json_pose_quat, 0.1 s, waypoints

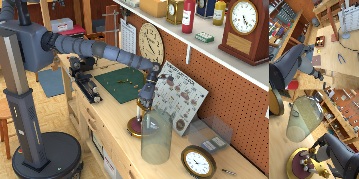R 34 -851 177, -1 -1 -100, -100 -3 1, 10, tips 14 29 124, 15 63 125, 7 45 63, -10 43 55, -22 42 51. L 541 175 456, 0 0 -100, -100 0 0, 96, tips 15 12 123, 21 -106 124, 4 -106 125, -13 -107 122, -28 -104 102. Base. Camera -1114 -1381 1111, 74 40 -54, 48 -88 0
{"right": {"position": [0.034, -0.851, 0.177], "rotation": [0.008, 0.719, -0.695, 0.000], "gripper": 0.010, "thumb": [0.014, 0.029, 0.124], "index": [0.015, 0.063, 0.125], "middle": [0.007, 0.045, 0.063], "ring": [-0.010, 0.043, 0.055], "little": [-0.022, 0.042, 0.051]}, "left": {"position": [0.541, 0.175, 0.456], "rotation": [0.000, 0.707, -0.707, 0.000], "gripper": 0.096, "thumb": [0.015, 0.012, 0.123], "index": [0.021, -0.106, 0.124], "middle": [0.004, -0.106, 0.125], "ring": [-0.013, -0.107, 0.122], "little": [-0.028, -0.104, 0.102]}, "base": [0.000, 0.000, 0.000]}

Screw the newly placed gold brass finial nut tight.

{"right": {"position": [0.033, -0.851, 0.177], "rotation": [0.001, 0.720, -0.694, 0.000], "gripper": 0.016, "thumb": [0.014, 0.025, 0.124], "index": [0.015, 0.066, 0.125], "ring": [-0.011, 0.043, 0.056], "little": [-0.021, 0.041, 0.052]}, "base": [0.000, 0.000, -0.001]}
